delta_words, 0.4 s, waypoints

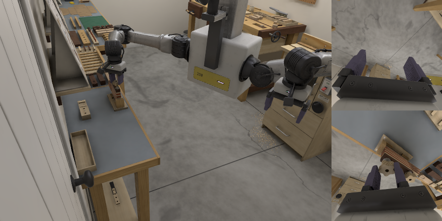R -239 622 1116, 0 100 -1, -93 0 35, 35. L 402 468 654, 0 100 0, -76 0 65, 94. Base. Camera 784, 1 59 81, 100 -2 0

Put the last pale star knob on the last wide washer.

R right 1 down 4 away 2 ccw 2 close 35 L right 0 B500500500
